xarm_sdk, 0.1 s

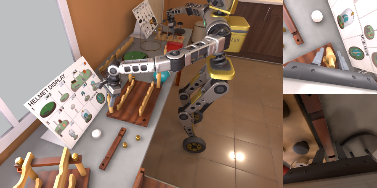R 296 -685 18, -25 4 -97, -15 -99 0, 35. L 594 510 106, 19 18 -97, 70 -71 0, 39. Base. Camera 301 1150 785, 13 -73 -67, -98 -18 0
right.set_servo_cartesian([295.8, -684.6, 17.8, 180.0, 14.9, -8.4])
right.set_gripper_position(273)
left.set_servo_cartesian([594.4, 510.4, 106.0, 179.8, -15.2, 44.6])
left.set_gripper_position(300)
base.move(0.0, 0.0, 0.0)

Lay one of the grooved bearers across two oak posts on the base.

right.set_servo_cartesian([296.1, -684.8, 15.4, 179.9, 14.9, -8.3])
left.set_servo_cartesian([594.4, 510.3, 106.0, 179.7, -15.1, 44.7])
base.move(-0.2, 0.0, 0.0)
